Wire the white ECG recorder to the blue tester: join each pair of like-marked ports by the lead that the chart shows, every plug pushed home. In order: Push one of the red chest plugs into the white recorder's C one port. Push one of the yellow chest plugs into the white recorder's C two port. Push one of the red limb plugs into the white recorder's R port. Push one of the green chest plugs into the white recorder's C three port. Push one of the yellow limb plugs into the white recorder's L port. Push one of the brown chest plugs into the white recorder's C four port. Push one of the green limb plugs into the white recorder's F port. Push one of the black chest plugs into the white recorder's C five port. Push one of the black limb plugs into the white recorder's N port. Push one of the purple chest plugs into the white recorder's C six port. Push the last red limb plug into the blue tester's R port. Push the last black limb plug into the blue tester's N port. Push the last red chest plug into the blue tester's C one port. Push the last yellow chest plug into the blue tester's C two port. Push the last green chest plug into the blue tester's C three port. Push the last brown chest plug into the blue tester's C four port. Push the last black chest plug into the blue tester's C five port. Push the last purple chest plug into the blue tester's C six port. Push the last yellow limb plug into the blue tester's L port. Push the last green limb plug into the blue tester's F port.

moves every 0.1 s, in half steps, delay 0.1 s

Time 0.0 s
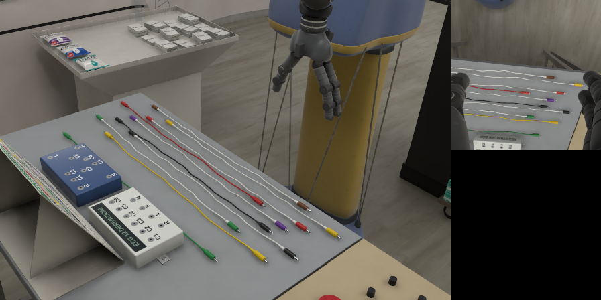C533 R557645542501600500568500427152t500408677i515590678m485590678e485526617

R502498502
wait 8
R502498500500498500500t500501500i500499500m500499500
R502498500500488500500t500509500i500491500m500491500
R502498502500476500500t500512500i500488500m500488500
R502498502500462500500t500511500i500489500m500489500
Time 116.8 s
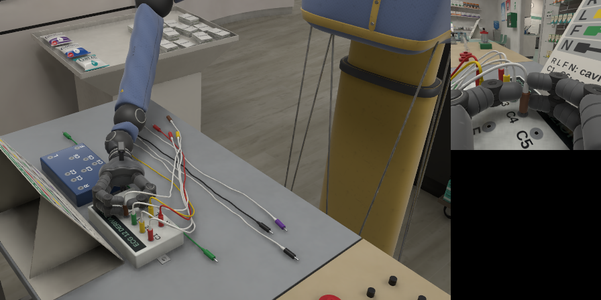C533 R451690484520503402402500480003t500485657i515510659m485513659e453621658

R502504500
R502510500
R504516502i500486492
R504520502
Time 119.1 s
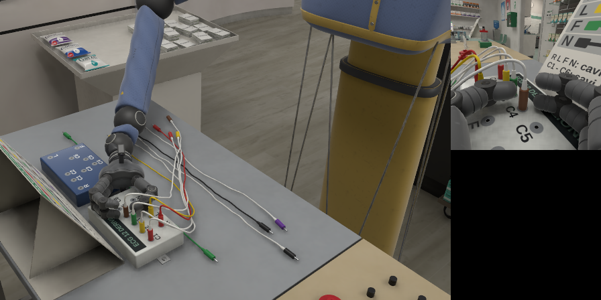C533 R451692484520503402402500480022t500477659i515521660m485521660e454622658

R501492514m500499500
R498490522
R498490524
R500492518
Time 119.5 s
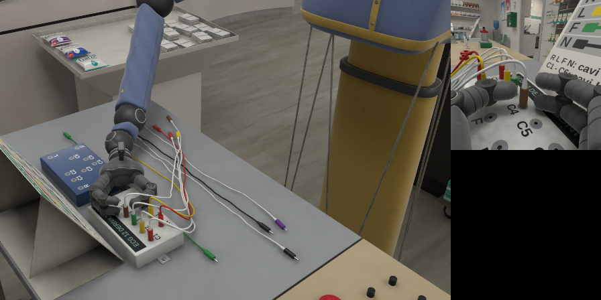C533 R450691487520503402402500480021t500478659i515521660m485521660e453620661

Re496496500
hold
hold
hold
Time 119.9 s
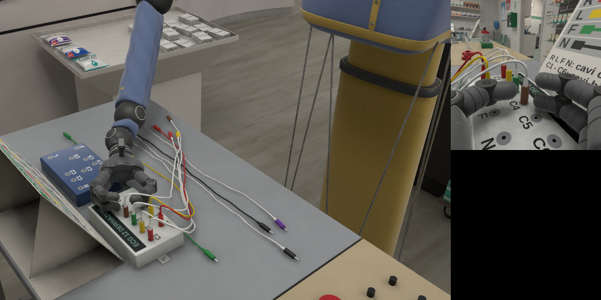C533 R450690489520503402402500479020t500478659i515521660m485521660e453619662

hold
hold
R500496502
hold
hold
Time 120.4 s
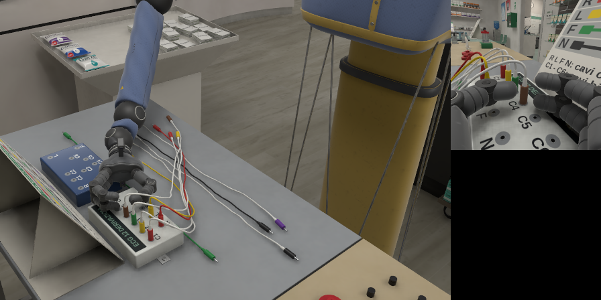C533 R449690489520503402402500479020t500478659i515521660m485521660e453619662

hold
R501472506508500503500t500501499i500499499m500499499
R501444514518500504500t500505498i500496498m500496498
R496412524527500507500t500502499i500498499m500498499
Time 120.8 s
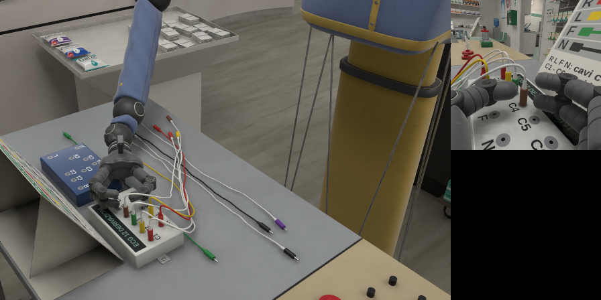C533 R449685490520509402402500480018t500479658i515520660m485520659e450613666

R499400526533496507500t500505498i500496499m500496499
R504406518537488510500t500498501i500501501m500501501
R511428507537478510500t500502500i500498500m500498500
R514442499537470512500t500498501i500501501m500501501
